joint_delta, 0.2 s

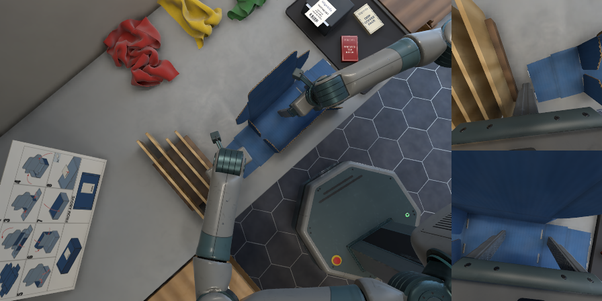R joints 79 2 -92 87 67 -84 74, 607 119 777, 21 4 -98, 20 -98 0, 114. L joints 82 67 -94 109 83 -80 44, 529 428 782, 0 0 -100, 4 -100 0, 0. Torso joints 619. Base. Camera 492 464 1858, 9 -6 -99, -52 -85 0

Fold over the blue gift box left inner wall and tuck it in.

R488494485487491508488501 L489493498493493511503501 T499 B500500500
